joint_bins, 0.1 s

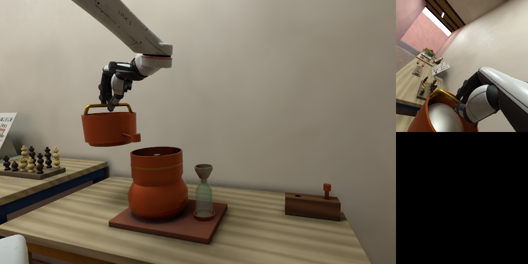R joints -25 13 100 -77 -83 94, 452 470 380, -10 58 -81, -16 79 59, 5, tips 21 49 176, 34 75 178, 8 76 177, -14 61 79, -31 59 72. Torso joints 413. Camera 204 -403 371, 58 80 -12, 81 -59 -2

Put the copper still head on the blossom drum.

136 136 115 132 104 138 0 128 128 128 128 128 128 128 128 128 128 128 128 128 128 128 128
